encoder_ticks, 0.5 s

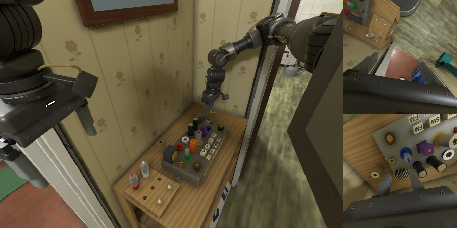R joints 76 85 -103 108 -61 -14 137, 350 -569 155, 10 -5 -99, 45 90 0, 45. L joints 121 3 -111 78 -78 34 163, 559 62 453, 0 0 -100, 0 100 0, 110. Torso joints 875. Base. Camera 308 203 671, 26 -77 -58, -96 -28 -6
2917,3021,877,3282,1357,1893,3604,45,3427,2083,785,2940,1160,2438,3904,110,875,0,0,2048

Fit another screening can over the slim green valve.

2873,3009,841,3006,1418,2057,3560,45,3427,2083,785,2940,1160,2438,3903,110,876,0,0,2048
